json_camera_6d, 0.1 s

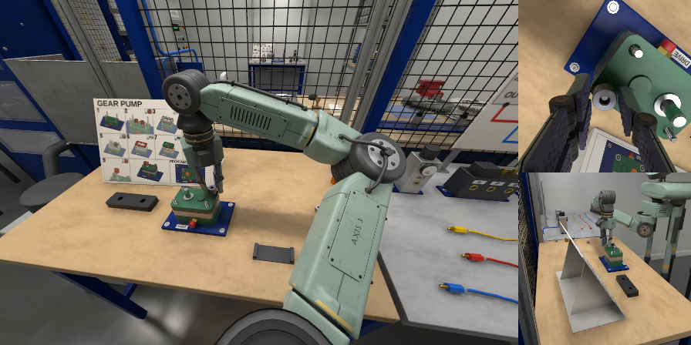R -133 38 482, 0 78 63, -89 29 -36, 26. Base. Camera 1295, 0 -78 -63
{"arm": {"position": [-0.133, 0.038, 0.482], "rotation": [0.460, 0.559, -0.690, -0.888, 0.291, -0.357], "gripper": 0.026}, "base": [0.000, 0.000, 0.000]}

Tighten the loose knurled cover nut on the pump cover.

{"arm": {"position": [-0.133, 0.038, 0.481], "rotation": [0.828, 0.352, -0.436, -0.561, 0.523, -0.642], "gripper": 0.018}, "base": [0.000, 0.000, 0.000]}
